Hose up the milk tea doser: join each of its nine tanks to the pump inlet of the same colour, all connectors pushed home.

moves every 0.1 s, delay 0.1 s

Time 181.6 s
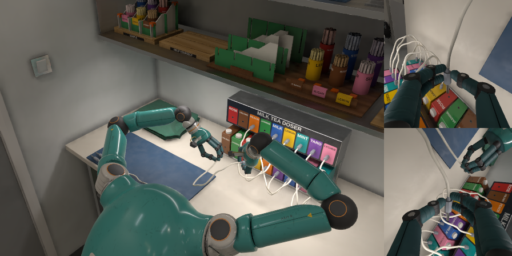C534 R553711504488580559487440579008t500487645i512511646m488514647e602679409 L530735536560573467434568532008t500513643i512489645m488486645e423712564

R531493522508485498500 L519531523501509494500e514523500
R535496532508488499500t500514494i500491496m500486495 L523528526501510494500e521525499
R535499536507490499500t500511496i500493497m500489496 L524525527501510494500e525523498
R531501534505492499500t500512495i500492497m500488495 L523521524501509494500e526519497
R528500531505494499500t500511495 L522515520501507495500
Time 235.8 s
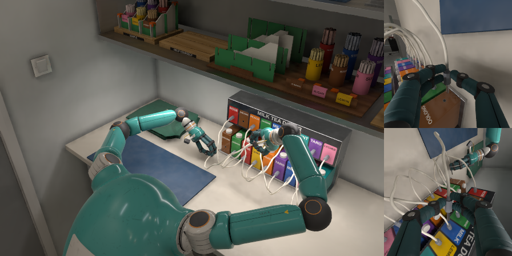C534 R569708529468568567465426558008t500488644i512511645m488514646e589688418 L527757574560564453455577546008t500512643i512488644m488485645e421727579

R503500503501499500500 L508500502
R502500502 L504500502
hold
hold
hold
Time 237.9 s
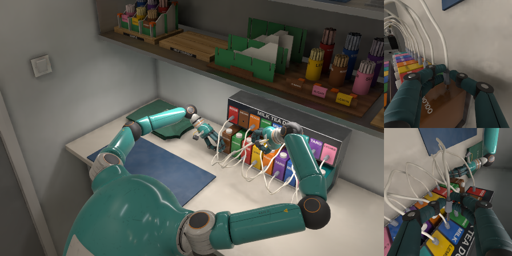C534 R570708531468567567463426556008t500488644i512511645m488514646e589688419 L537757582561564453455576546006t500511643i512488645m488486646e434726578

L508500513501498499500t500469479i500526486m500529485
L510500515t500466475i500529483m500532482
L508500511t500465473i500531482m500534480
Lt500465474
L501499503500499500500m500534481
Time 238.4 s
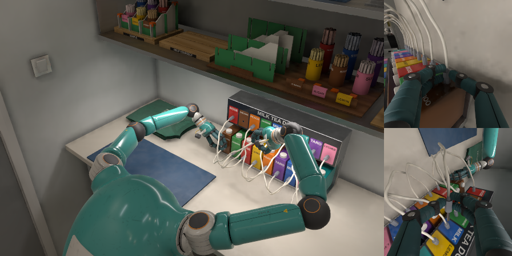C534 R570708530468567567463426556008t500488644i512511645m488514646e589688419 L540757585561564453455576547005t500510642i512489645m488486646e439726577

L499500499500500500500
L499500498
L499500499500500500500
hold
hold
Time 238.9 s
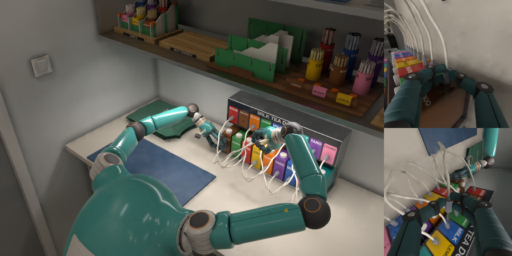C534 R570708531468567567463426556008t500488644i512511645m488514646e589688419 L540757585561564453455576547005t500509642i512489645m488486646e438726578

Lt500466475i500530483
Lt500474484i500523489m500526487
Lt500493497i500507497m500510496
Lt500507503i500495501m500498500
Lt500510503i500493501m500496500
L499500499t500510503i500493501
L493497498t500506501i500496501
L485492496t500501500i500499500
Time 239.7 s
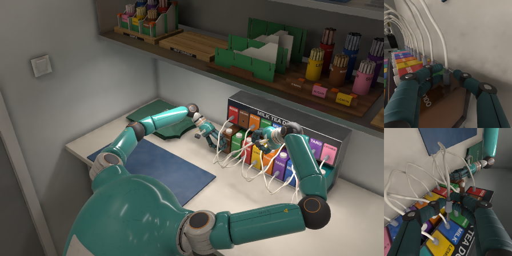C534 R570708531468567567463426556008t500488644i512511645m488514646e589688419 L539756584561564453455576547021t500520646i512482646m488482646e437726578

L479487490
L477483485i500501500e469490504
L479483482t500499500m500501500
L484486483
L489490486
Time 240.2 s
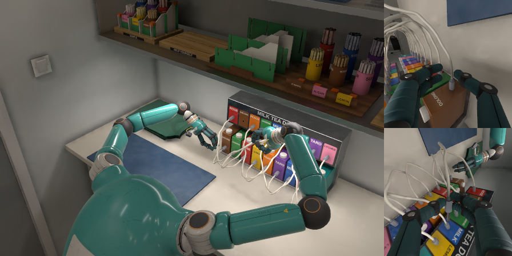C534 R570708531468567567463426556008t500488644i512511645m488514646e589688419 L528749577561564454455576547020t500519645i512482646m488482646e424723579

L493492490
L496496495
hold
hold
hold
B500500504
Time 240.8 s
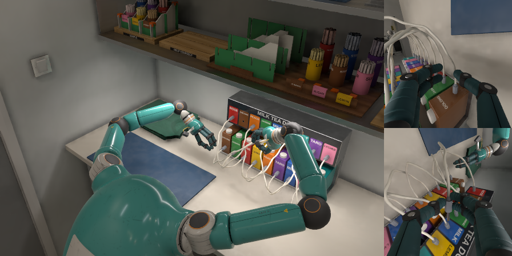C534 R570708531468567567463426556008t500488644i512511645m488514646e589688419 L525746574561564453455576547020t500519645i512482646m488482646e419721579

B500502516
B501505533
B502508548
B502510559
B502510564
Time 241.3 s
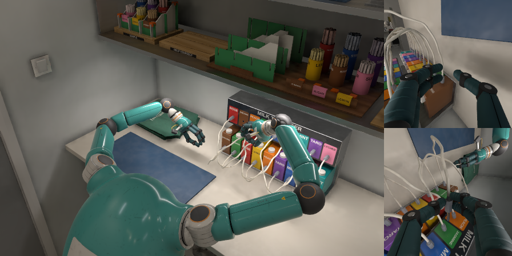C534 R558708545460567563457426551008t500488644i512511645m488514646e590688433 L509746583566564460450576541020t500519645i512482646m488482646e406721577

L500500499 B502510566
B501510561
B501508551
B501506537
B501503520
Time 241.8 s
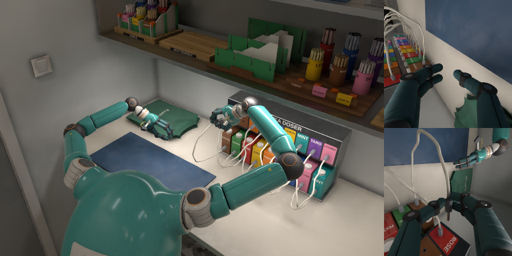C534 R528708570447567552447426541008t500488644i512511645m488514646e585688469 L472746596573564476443577529020t500519645i512482646m488482646e372721566

hold
hold
hold
hold
hold
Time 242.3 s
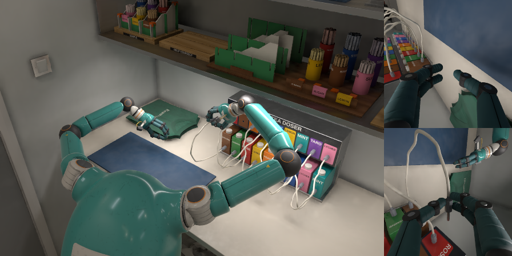C534 R526708572446567552446426539008t500488644i512511645m488514646e583688474 L469746596573564477442576528020t500519645i512482646m488482646e368721564

hold
hold
R509500496
R519500493
R529500489
R535501487498500499500
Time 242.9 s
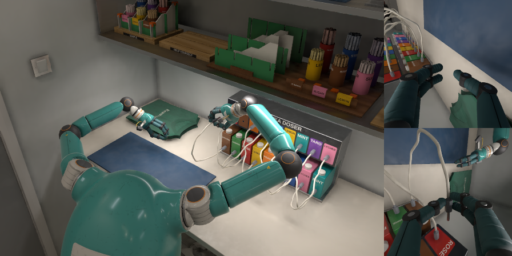C534 R530708571446567552446426539008t500488644i512511645m488514646e584689472 L469746597573564477442576528020t500519645i512482646m488482646e368721564

R535504490495500495500
R530508496491500490500
R520511502489500487500
R511511507489500487500e490489524
R507510509489500487500
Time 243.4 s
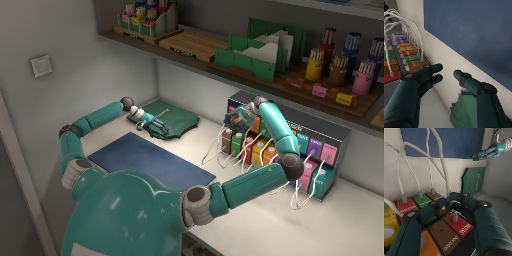C534 R547712567455578543437438547008t500488644i512511645m488514646e584689471 L469746596573564478442576528020t500519645i512482646m488482646e368721564

R506510509489500487500
R507510511491501489500
R508506512494501493500
R508504510497500496500
R507502508
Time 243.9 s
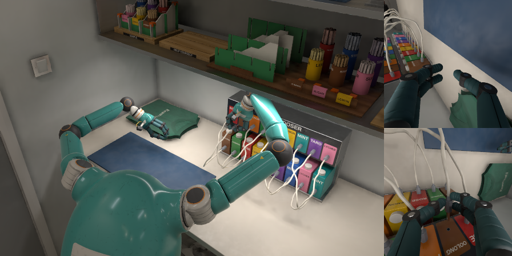C534 R551717572473592528427461556008t500488644i512511645m488514646e578685484 L469746597573564478442576528020t500519645i512482646m488482646e368721564

R504501505
R502500503
hold
hold
hold
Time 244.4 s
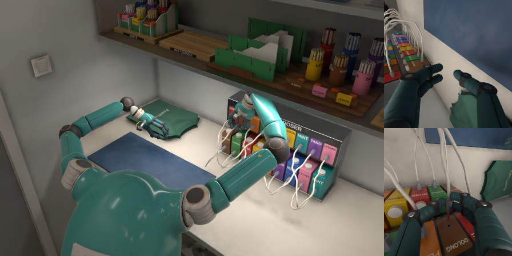C534 R553717574474593528426463556008t500488644i512511645m488514646e577685487 L469746596573564478442576528020t500519645i512482646m488482646e368721564

R502500503t500524487i500482492m500479490
R503500505t500530481i500476488m500473486
R503500505t500531480i500476487
R504500505
R504500505m500472486
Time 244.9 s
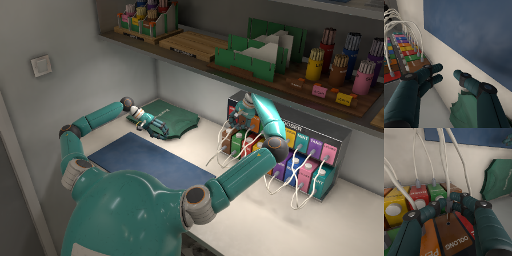C534 R555717576474593528426462556006t500489643i512511645m488514646e576685489 L469746597573564478442576528020t500519645i512482646m488482646e368721564

R504500505500501500500
R504500505
R504500504
R503500503
R502500503
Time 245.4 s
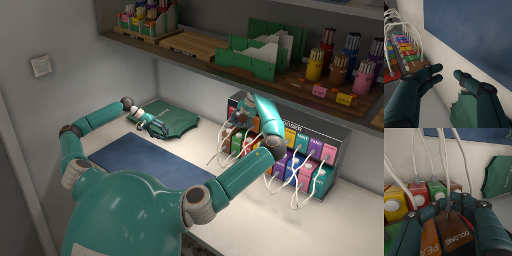C534 R557717579474593528427462557006t500490643i512511645m488514646e575686491 L469746596573564478442576528020t500519645i512482646m488482646e368721564

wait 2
R500500500
Rt500528483i500477488m500474487
R501500501t500524486i500480490m500477489
R504500505t500527484i500478489m500475488
R508500509m500474487
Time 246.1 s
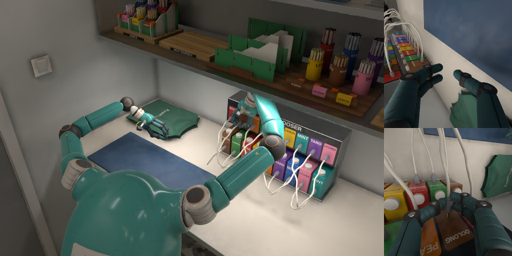C534 R557717579474593528427462557007t500489643i512511645m488514646e574686492 L469746596573564478442576528020t500519645i512482646m488482646e368721564

R512501511t500529481i500476487m500473486
R514503512501501499500t500533478i500473485m500470484
R515503513t500536474i500470482m500467481
R516503514t500536473i500469482m500466480
R512506513t500530477i500471483m500468482
